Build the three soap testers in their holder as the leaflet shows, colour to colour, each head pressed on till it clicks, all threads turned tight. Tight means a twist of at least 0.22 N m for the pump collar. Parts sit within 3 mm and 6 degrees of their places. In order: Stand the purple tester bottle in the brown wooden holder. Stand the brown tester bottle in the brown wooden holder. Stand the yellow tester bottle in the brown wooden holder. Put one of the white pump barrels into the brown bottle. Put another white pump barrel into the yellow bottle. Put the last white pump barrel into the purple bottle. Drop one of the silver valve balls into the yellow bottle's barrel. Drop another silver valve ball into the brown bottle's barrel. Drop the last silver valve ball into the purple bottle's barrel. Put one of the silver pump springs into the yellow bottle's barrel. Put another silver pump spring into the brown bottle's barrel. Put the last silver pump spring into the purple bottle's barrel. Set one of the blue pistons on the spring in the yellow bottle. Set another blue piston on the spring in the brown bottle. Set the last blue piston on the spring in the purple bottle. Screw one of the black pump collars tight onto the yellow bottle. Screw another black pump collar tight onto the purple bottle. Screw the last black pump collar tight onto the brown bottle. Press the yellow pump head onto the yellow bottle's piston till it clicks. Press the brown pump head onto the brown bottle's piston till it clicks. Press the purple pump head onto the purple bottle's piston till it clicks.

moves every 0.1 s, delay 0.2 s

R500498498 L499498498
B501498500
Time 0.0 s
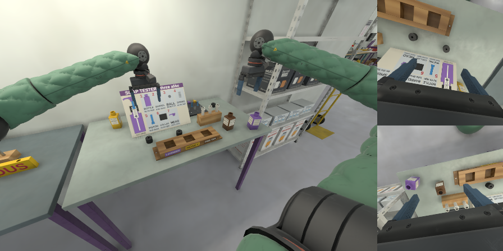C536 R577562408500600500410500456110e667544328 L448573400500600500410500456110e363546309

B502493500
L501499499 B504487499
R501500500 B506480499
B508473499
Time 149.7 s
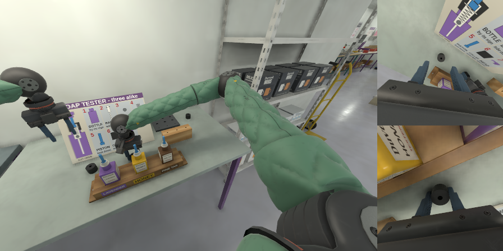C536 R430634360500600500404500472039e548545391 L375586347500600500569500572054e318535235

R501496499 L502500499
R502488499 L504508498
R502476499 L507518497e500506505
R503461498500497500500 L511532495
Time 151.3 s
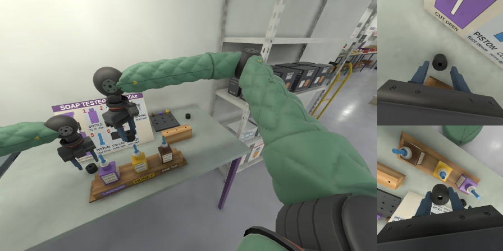C536 R442585346500600500470500405039e561523387 L385625343500600500569500572054e317550239

R506507493500488500500
R503507497
R502502499
hold
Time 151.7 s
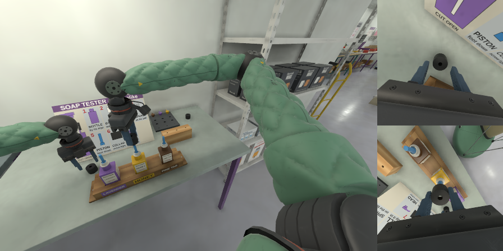C536 R447585341500600500504500400039e563526387 L384625343500600500569500572054e316550239

R502498499500500500500
hold
hold
R501505500
R501512500
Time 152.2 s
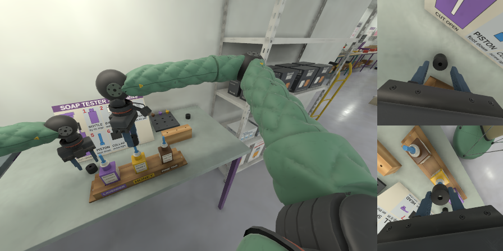C536 R447586341500600500505500400039e564526387 L385625343500600500569500572054e316550238

R501516500
R501515499
R502516499
R502515499e498510502
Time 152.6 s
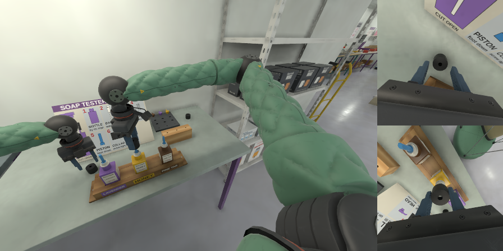C536 R447591341500600500505500400039e563529388 L385625343500600500569500572054e317550238

R502515500e498510502
R501515500e497510502
R501515499
R501514499
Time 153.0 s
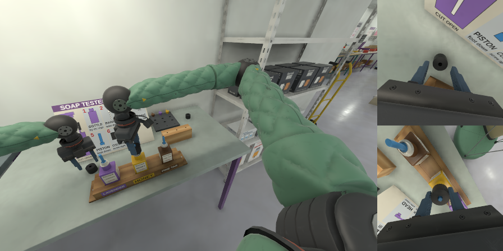C536 R447598341500600500505500400039e563532389 L385625343500600500569500572054e317550238

R501508500
hold
hold
hold
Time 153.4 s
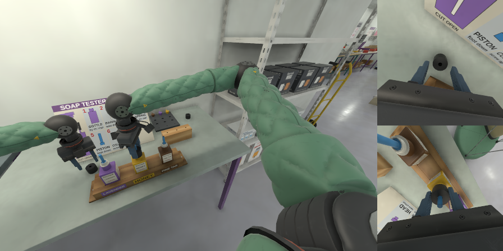C536 R447603341500600500505500400039e562535389 L385625343500600500569500572054e317550238

R502500499500522500500
R502500499500544500500e499498500
R501500499500553500500
R501500499500555500500e497494499
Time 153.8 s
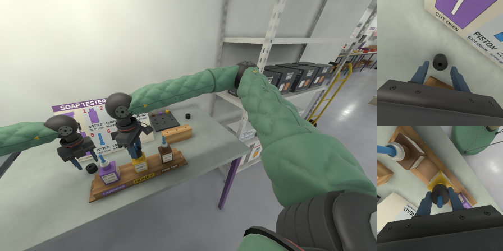C536 R447603341500600500484500401039e562535389 L385625343500600500569500572054e317550239

R501500499500555501500
R501500499500555501500
R501500499500556501500e498496499
R501500499500555500500
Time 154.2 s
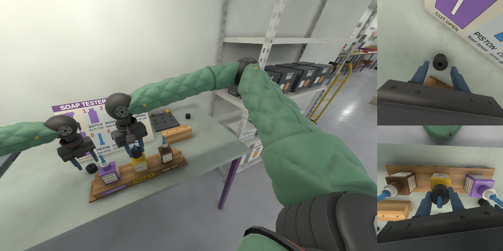C536 R447603341500600500419500442039e562531389 L385625343500600500569500572054e317550239

R501500499501554500500e497494499
R501500499501555500500
R502500500500555500500e499494499
R502500500500555500500
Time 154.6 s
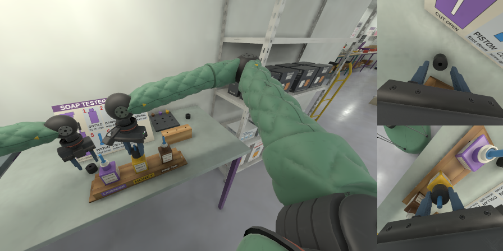C536 R447603341500600500400500508039e561528388 L385625343500600500569500572054e317550239

R502500500501554500500e496492498
R502500500501555499500
R502500500500555499500e495492498
R502500500500556500500
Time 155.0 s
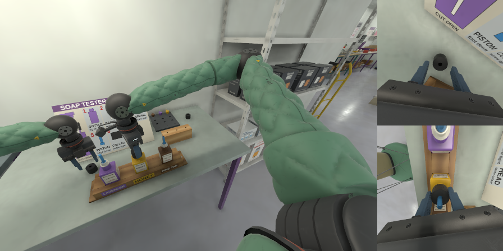C536 R447603341500600500444500583039e562524387 L385625343500600500569500572054e317549239

R502500500500554500500e495491497
R502500500500555500500
R502500499500554499500
R502500500500555499500e495492498
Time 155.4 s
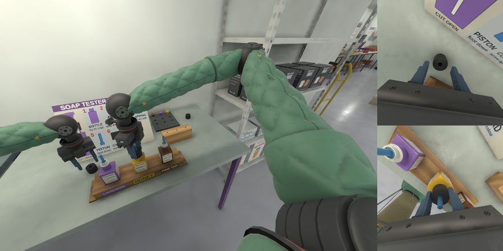C536 R446603341499600500520501598039e561519386 L385625343500600500569500572054e317549239

R502500500500554500500
R502500499500555500500e493489496
R502500499500555499500
R502500499500554499500
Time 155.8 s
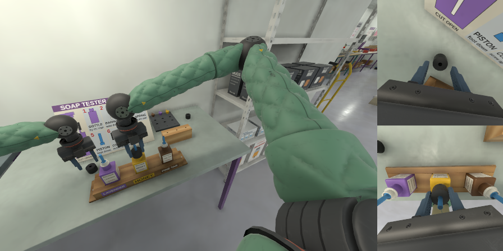C536 R447603341499600500584501554039e561514384 L385625343500600500569500572054e317549239

R503500499500554500500e495490496
R503500499500555500500
R502500499500554500500e494488496
R502500499499550500500
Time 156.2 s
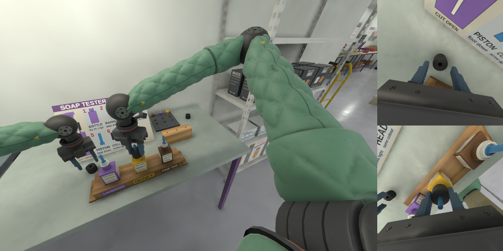C536 R447603341499600500597501477039e559508382 L385625343500600500569500572054e317549239

R502500499499533500500
R502500499500512500500
hold
hold
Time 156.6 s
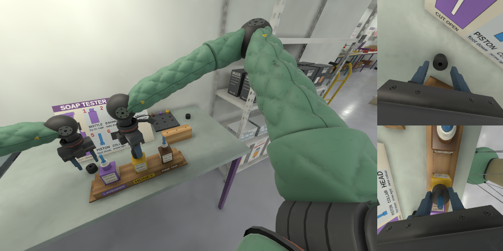C536 R447604341499600500569501427039e558502380 L385625343500600500569500572054e317550239

R502500499500500499510
R502500499500500499508
R502500499500499500500
hold
R501498499500496500500
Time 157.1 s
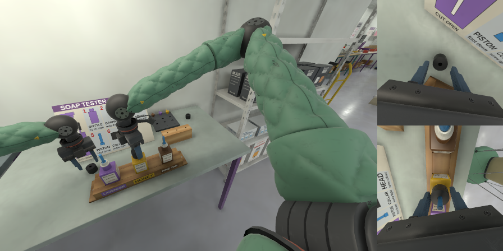C536 R447604341500600500568500427049e558502380 L385625343500600500569500572054e317550239

R501498499500478500500e498509504
R501499500500457500500
R501499500500447500500
R501499500500445500500e500520508
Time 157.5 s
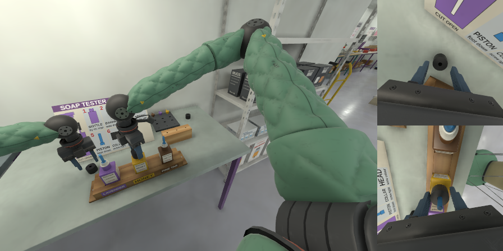C536 R447604341500600500577500437047e558503380 L385625343500600500569500572054e317550239

R501499500500445500500
R501499499500445500500e499516506
R501499499500445500500
R501498499500445500500
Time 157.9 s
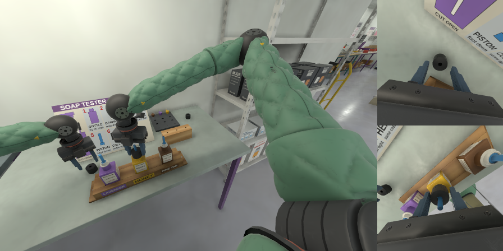C536 R447604341500600500600500510047e559510383 L385625343500600500569500572054e317550238

R501499499500446500500e500518506
R501499499500445501500
R501499499500445501500e500516505
R501499499500445500500
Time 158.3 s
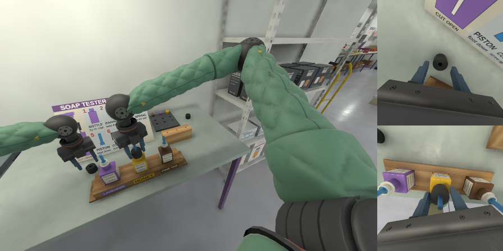C536 R447604341500600500562500578047e560515385 L385625343500600500569500572054e317549238

R501499499500445500500e498514504
R501499499500446500500
R502498500500445500500
R502499499500444500500e499515504
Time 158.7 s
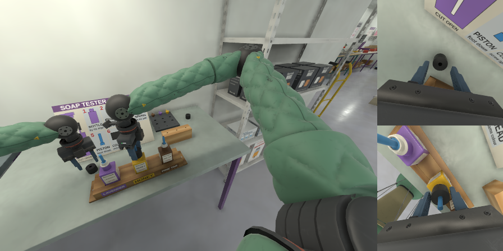C536 R447604341500600500487500599047e561521386 L385625343500600500569500572054e316550238

R502499499500445500500
R502499499500448500500e499512503
R501499499500467500500
R501499499500488500500
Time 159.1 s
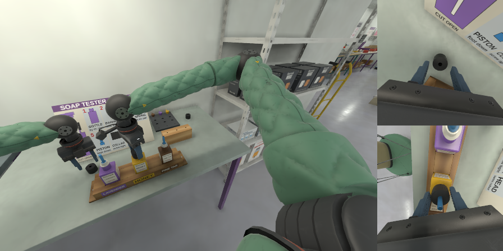C536 R447604341500600500419500559047e561525387 L385625343500600500569500572054e317550238

hold
hold
R501498500500500500486
hold
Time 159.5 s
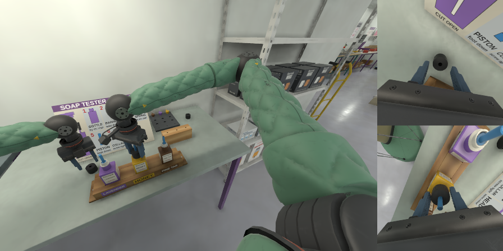C536 R447604341500600500406500533047e561527388 L385625343500600500569500572054e317550238

hold
hold
R501499499500504500500
R501499499500523500492
